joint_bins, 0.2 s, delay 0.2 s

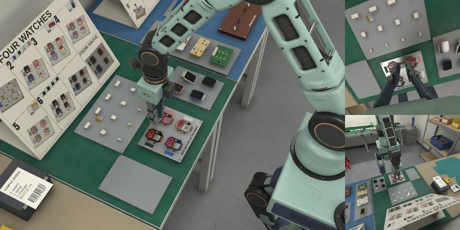R joints 8 35 10 113 -10 32 11, 483 -3 62, 1 0 -100, -4 -100 0, 19. Torso joints 367. Base. Camera 114 636 1114, 26 -51 -82, -90 -44 0

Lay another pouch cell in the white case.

134 121 127 147 126 115 121 28 128 128 128 128
